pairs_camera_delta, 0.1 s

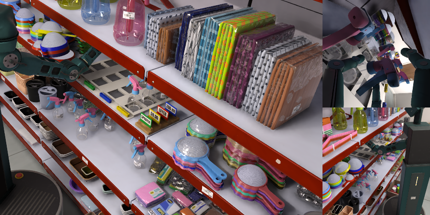R -85 -202 1795, 68 64 -36, -43 -4 -90, 86, tips 0 -41 152, 63 37 152, -35 20 152. Base. Camera 1315, 12 -82 -56

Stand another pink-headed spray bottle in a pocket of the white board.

position x=-20 y=-12 z=+12 rotation rx=+0.2 ry=-1.2 rz=-0.8 grip=+1 thumb thumb_x=+0 thumb_y=+0 thumb_z=+0 index index_x=+1 index_y=+0 index_z=+0 middle middle_x=+0 middle_y=+0 middle_z=+0 | base forward=+0 left=+0 turn_left=+0.0
